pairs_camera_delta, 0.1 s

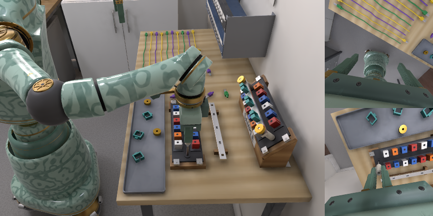R 68 72 690, 4 75 66, 0 -66 75, 14. L -167 -368 1018, 4 74 67, 27 63 -72, 110. Camera 625, -4 -74 -67

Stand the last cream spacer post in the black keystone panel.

R: position x=+1 y=+5 z=+4 grip=-14 | L: rotation rx=+0.0 ry=+0.0 rz=-0.1
